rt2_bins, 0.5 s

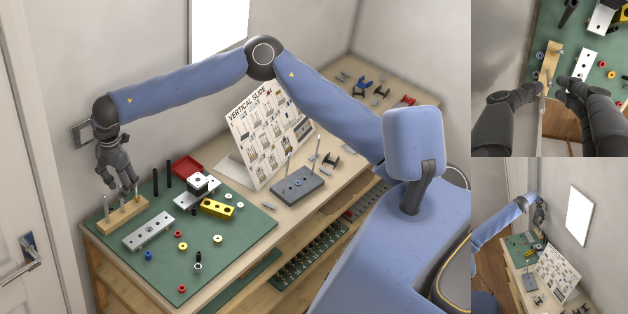R 855 197 1011, -5 -4 -100, -97 -24 6, 22, tips 0 -23 177, 15 21 178, -15 21 178. Base. Camera -219 916 2334, 47 -56 -68, -73 -69 6

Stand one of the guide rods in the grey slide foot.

0 128 128 104 128 128 128 218 128 128 128 128 128 128 128 128 128 128 128 128
